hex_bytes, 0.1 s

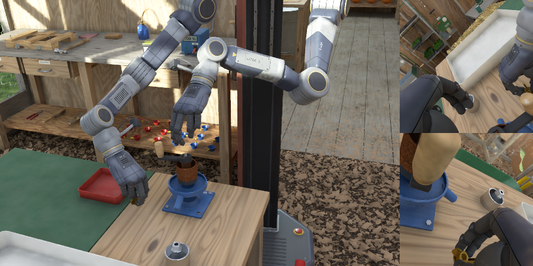R -205 663 889, 1 100 0, 71 -1 -71, 9, tips 16 34 124, 24 56 125, 5 59 126, -10 42 56, -22 42 51. L -64 501 928, -7 99 -15, 47 16 87, 41, tips 15 -19 124, 24 -75 126, 7 -75 125, -10 -40 66, -21 -39 60. Base. Camera 723, -2 47 88, 100 5 0

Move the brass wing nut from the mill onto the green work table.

7FB7F28A0800800800FF78008008008008008008008008008008008008008008008968118877547B4780913800800800800800800800800800800800800800800800800800800
